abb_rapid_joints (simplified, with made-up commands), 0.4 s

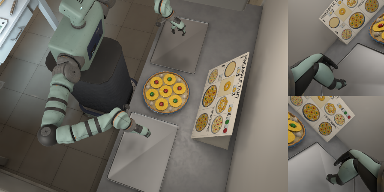R joints 42 96 -33 122 82 -67 73, 496 -363 129, 0 0 -100, 100 -6 0, 18, tips 13 18 104, 13 61 105, 5 36 62. L joints 94 85 -86 128 77 -72 96, 503 242 135, 0 0 -100, -100 0 0, 24, tips 13 -14 105, 13 -65 106, 5 -37 62. Torso joints 180. Base. Camera 694 -605 1293, -20 34 -92, 94 32 -9
T_ROB_R: MoveAbsJ [41.7,96.3,-33.1,121.6,82.5,-67.1,72.9], v10, fine, tool0;
T_ROB_R: g_MoveTo 18.4;
T_ROB_R: Set_thumb [12.9,17.8,104.2];
T_ROB_R: Set_index [12.8,61.3,105.3];
T_ROB_R: Set_middle [5.3,36.2,61.9];
T_ROB_L: MoveAbsJ [94.5,85.3,-85.6,127.8,77.4,-71.9,96.2], v10, fine, tool0;
T_ROB_L: g_MoveTo 23.7;
T_ROB_L: Set_thumb [12.8,-14.3,104.7];
T_ROB_L: Set_index [13.0,-64.5,105.5];
T_ROB_L: Set_middle [5.0,-36.7,62.2];
Set_torso [179.9];
Set_base [0.0,0.0,0.0];

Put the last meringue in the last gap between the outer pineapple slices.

T_ROB_R: MoveAbsJ [38.2,101.3,-31.9,116.1,87.7,-57.1,58.3], v100, fine, tool0;
T_ROB_R: g_MoveTo 18.3;
T_ROB_R: Set_thumb [13.0,17.6,104.2];
T_ROB_R: Set_index [12.8,61.2,105.3];
T_ROB_R: Set_middle [5.2,36.3,61.4];
T_ROB_L: MoveAbsJ [94.5,85.2,-85.7,127.8,77.4,-72.0,96.2], v10, fine, tool0;
T_ROB_L: g_MoveTo 23.8;
T_ROB_L: Set_thumb [13.3,-14.2,104.7];
T_ROB_L: Set_index [13.0,-65.2,105.5];
T_ROB_L: Set_middle [5.2,-36.3,61.8];
Set_base [-0.2,0.0,0.0];
